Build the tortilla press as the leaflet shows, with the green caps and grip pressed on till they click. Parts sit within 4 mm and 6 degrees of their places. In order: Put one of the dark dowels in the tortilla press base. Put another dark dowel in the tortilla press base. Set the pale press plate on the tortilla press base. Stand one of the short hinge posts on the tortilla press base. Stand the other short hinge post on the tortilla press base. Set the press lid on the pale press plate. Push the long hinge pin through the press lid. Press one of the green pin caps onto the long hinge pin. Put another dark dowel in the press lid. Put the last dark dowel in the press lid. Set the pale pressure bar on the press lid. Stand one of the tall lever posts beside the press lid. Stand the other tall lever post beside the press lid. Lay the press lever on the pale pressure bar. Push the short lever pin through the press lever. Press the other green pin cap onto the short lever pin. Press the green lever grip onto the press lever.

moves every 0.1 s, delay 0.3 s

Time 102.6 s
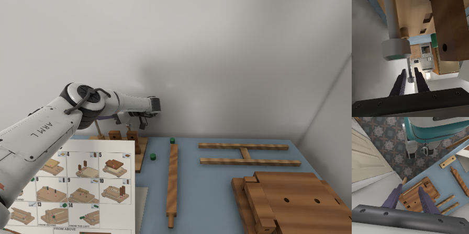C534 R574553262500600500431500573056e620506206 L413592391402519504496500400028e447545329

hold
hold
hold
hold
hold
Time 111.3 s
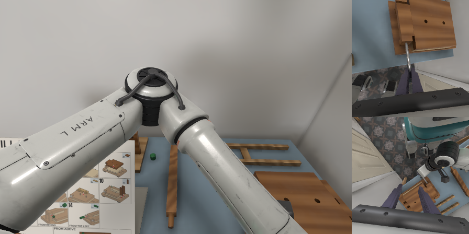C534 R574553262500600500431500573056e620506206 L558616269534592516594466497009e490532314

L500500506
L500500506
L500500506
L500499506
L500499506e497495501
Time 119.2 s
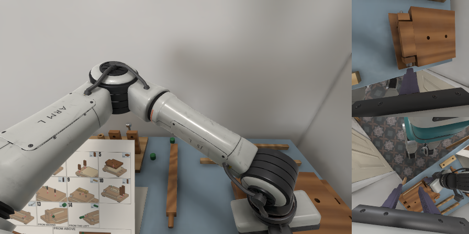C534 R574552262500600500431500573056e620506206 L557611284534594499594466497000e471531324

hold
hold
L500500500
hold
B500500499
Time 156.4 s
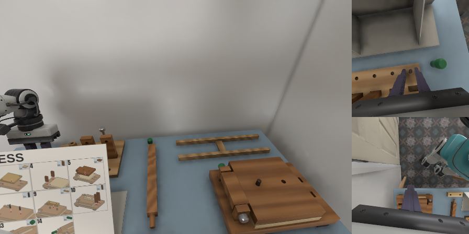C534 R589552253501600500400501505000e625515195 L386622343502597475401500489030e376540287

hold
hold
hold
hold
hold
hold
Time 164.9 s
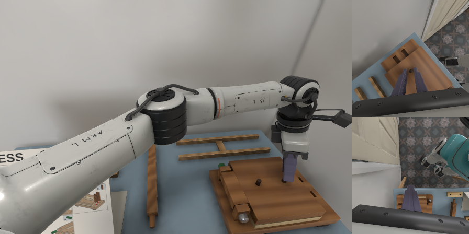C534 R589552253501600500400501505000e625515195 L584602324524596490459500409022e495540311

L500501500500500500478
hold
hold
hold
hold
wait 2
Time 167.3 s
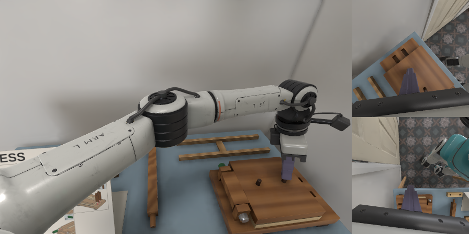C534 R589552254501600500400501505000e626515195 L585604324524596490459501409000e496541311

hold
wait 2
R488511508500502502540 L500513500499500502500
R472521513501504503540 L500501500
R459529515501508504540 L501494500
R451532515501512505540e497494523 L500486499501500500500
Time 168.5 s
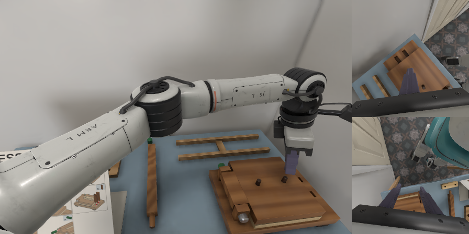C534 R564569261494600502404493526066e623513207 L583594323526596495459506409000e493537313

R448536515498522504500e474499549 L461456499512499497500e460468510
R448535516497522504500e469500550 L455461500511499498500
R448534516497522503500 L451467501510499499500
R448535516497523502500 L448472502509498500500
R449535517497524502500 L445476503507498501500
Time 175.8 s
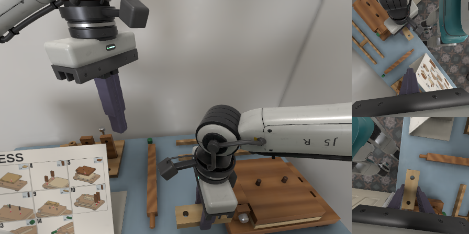C534 R520603298499600500490500599039e580514262 L472552316501600500459501409000e403516313

R553490524
R553494524
R552498524
R551504524
R547510523
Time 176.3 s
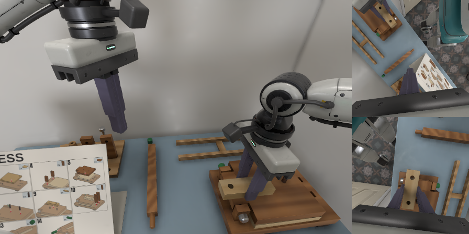C534 R548596310500600500489500599039e595514254 L472552316501600500459501409000e403516313

R534513517e502509502
R520513511
R508509506
R503505503
hold
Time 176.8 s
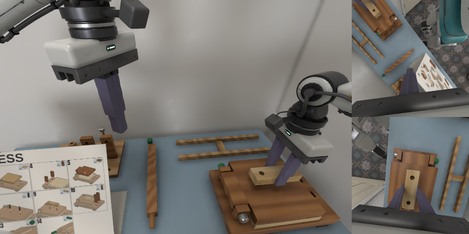C534 R572600321500600500490500599039e600521252 L472552316501600501459501409000e403516313

R500500500
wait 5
R500501500
R500503500
R500505500
R500506500
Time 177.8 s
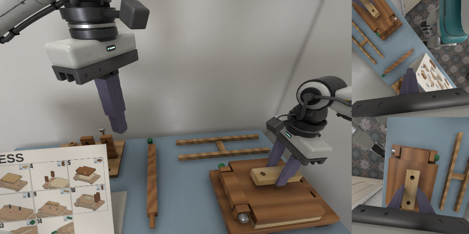C534 R573602322500600500490500599039e599522253 L472552316501600500459501409000e403516313

R500506500
R500505500
R500505500
R500505500
R500506500
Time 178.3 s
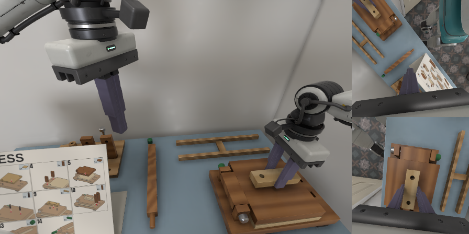C534 R573605322500600500490500599039e600523253 L472552316501600500459501409000e403516313

R500506500
R499505500
R500505500
R500506500
R500506500
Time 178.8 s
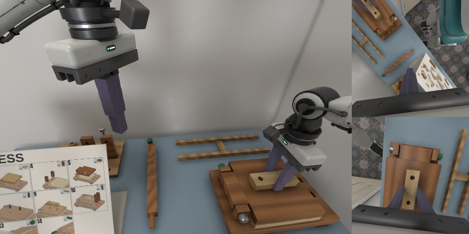C534 R573608323500600500490500599039e600525254 L472552316501600500459501409000e403516313

R500508500
R500500500
hold
hold
hold
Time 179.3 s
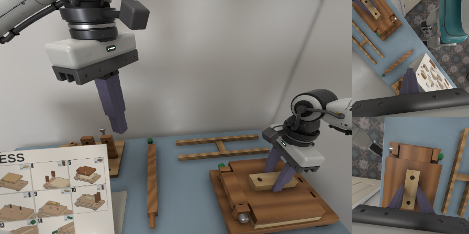C534 R573609323500600500490500599039e600526254 L472552316501600501459501409000e404516313

hold
hold
R500500500500500500511
hold
hold
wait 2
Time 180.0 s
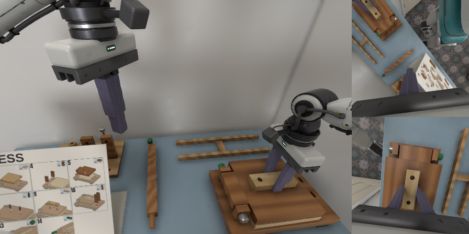C534 R573609323500600500490500599041e600526254 L472552316501600500459501409000e403516313

hold
R501487500 L496501515500498499536
R501472497 L490504530501495498500
R503461487 L479513539501492495500
R506456474 L470521542501490492500
R509456464 L466525542500489490500
R510459457 L465527541500490490500
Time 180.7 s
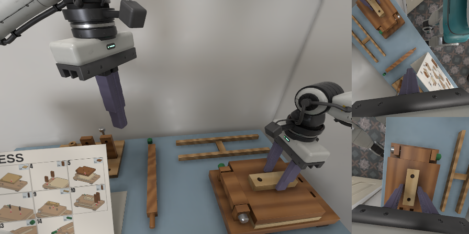C534 R573603322500600500490500599050e600523253 L470553322502600501462502407000e402518312

R512463452e522478458 L465530540500490490500
R513465450 L466532539499489489500
R513467449 L468535538499488488500
R513469448 L470538536499488487500
R513471447 L475543531498488486500
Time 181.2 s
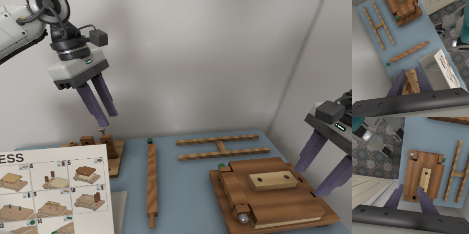C534 R578580302500600501490499599050e611510234 L453567345520598502481505402036e386533302

R513471447 L480547525498489487500
R514472447e509501452 L487543516498491489500
R513473448e506502454 L494534508499493492500
R510478457 L498521503500496495500
R506485469 L499510501500498498500
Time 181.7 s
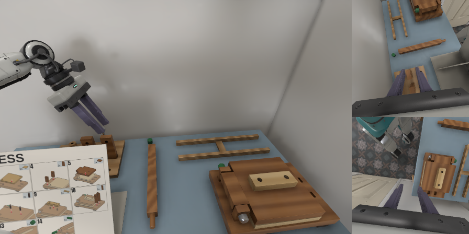C534 R585563274500600501490499599050e621507208 L438589363542591503504502400036e379539292

R503492482 L500504501500499499500
R502496491 L501501501
hold
R500499499
hold
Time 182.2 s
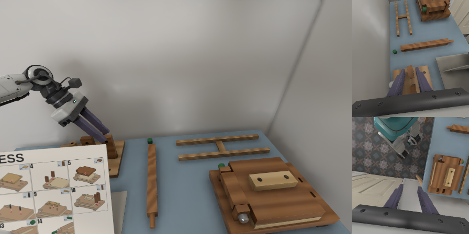C534 R590553255500600501489499599050e623509191 L436599365550587505511500401036e378540290

hold
hold
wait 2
L500507500
L500513499
L500514499
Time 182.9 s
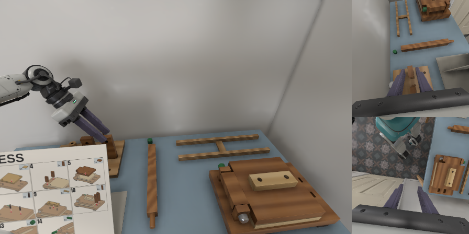C534 R590552254500600500490500599050e622509190 L436599365550587505511500401036e378540290

L500512500
L500508500
hold
hold
L500500500500500500464
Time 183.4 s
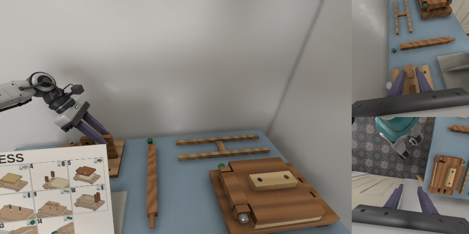C534 R590552254500600500490500599050e623509190 L436605365550586505511500401036e378540290

hold
hold
hold
hold
hold
hold
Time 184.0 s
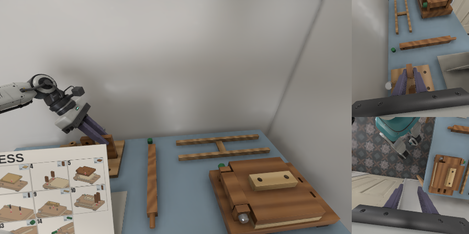C534 R590553254500600500490500599050e623509190 L436606365550586505511500401017e378541290

hold
L500491500
L503480499501500500500
L517470496504502497500
L534465494507503494500
L547466494509503492500
L555470495509504491500
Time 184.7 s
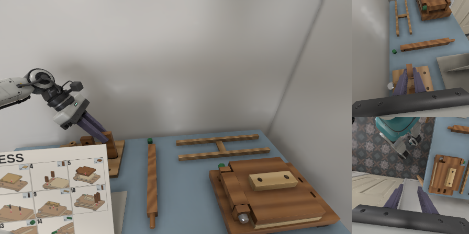C534 R590552254500600500490500599050e623509190 L438600364550586506511501401017e378540290

L560477495507504492500
L562484495506503493500
L563489496506502494500
Re500500499 L563491495505502495500e516494524
L564493493504502495500e520491526
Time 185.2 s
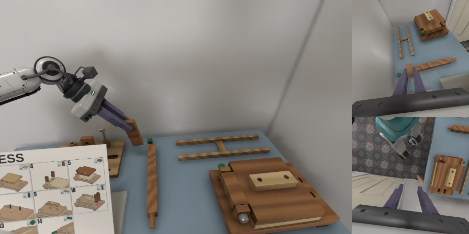C534 R590552254500600500490500599050e623509190 L466584361562577515505515401017e378540291

L563495493504501496500
L562498491503501497500
L562498490502501498500
L562499488502501498500
L562499488e543488529
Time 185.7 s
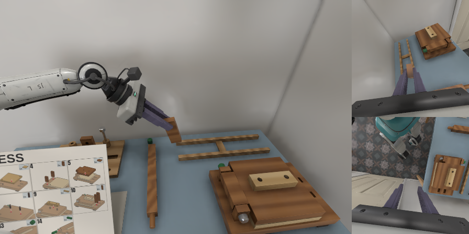C534 R590552254500600500490500599050e622509190 L500581357568570519503523403017e388536304

L561499487e548486527
L561498486e552488524
L560499485e555491520
L560500484500499500500e556490515
R500500500 L560499483499499500500
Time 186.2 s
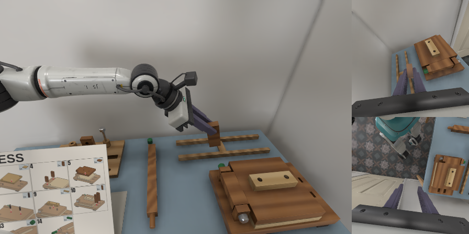C534 R590552254500600500490500599050e622509190 L534580350570569519503525403017e411531320

L559499482499499501500
L559500482498498502500
L559501482498498502500
L558502481497498503500e565496489
L558503481496498504500
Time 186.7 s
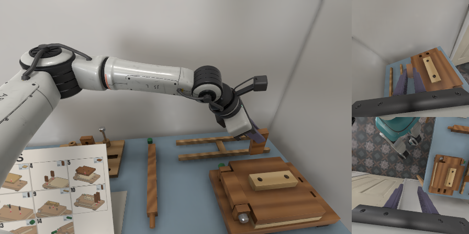C534 R590552254500600500490500599050e622509190 L567579340569570519503523403017e442526328

L556507482494497505500
L551513485492496507500
L535520493492496508500
L518525502492496508500
L501526510492496507500
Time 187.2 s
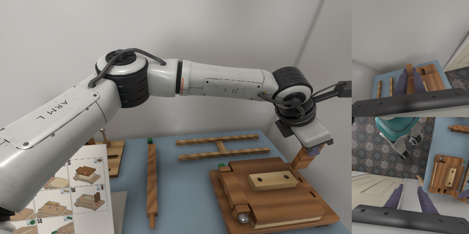C534 R590553254500600500490500599050e622509190 L599583329562577514505514401017e478526320

L492523513493497505500
L492516510496498503500
L495508505
L498502502500499501500
hold
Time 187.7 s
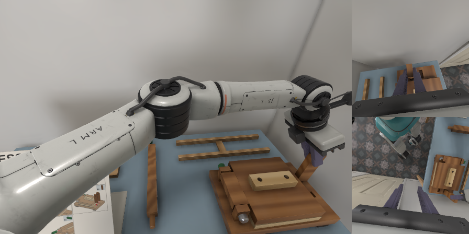C534 R590552254500600500490500599050e622509190 L604595331551586506511501401017e497535309

hold
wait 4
L501500500500501500500
L502500501
hold
hold
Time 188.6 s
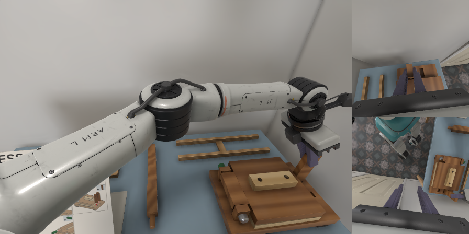C534 R590553254500600500490500599050e622509190 L603596332549587506512500401017e497536309

L500501500
L500504500
L500506500
L500506500
L500505500
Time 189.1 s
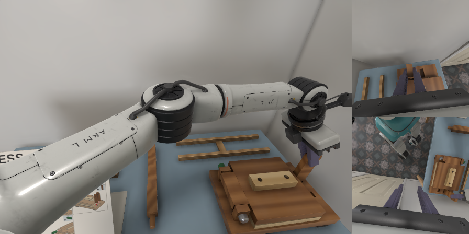C534 R590552254500600500490500599050e622509190 L604596332549587506511500401017e498537308

L500505500
L500505500
L500506500
L500506500
L500505500
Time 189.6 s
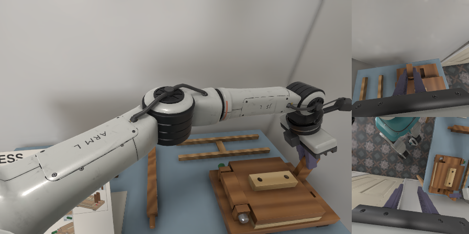C534 R590552254500600500490500599050e622509190 L604599332549587506511500401017e498538308

L500505500
L500506500
L500507500
L500508500
L500501500
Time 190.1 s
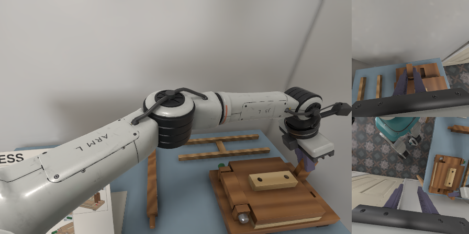C534 R590552254500600500490500599050e622509190 L604602332550587506511500401017e498540308

hold
hold
hold
hold
hold
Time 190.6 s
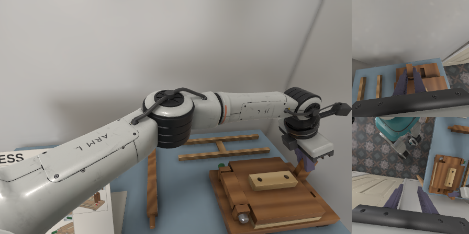C534 R590553254500600500490500599050e622509190 L604602332550587506511500401017e498540309

L500501500499500500510
hold
hold
hold
hold
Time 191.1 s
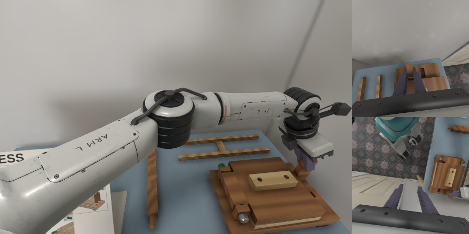C534 R590552254500600500490500599050e622509190 L604602332550587505511500401017e498540309

hold
hold
hold
hold
hold
hold
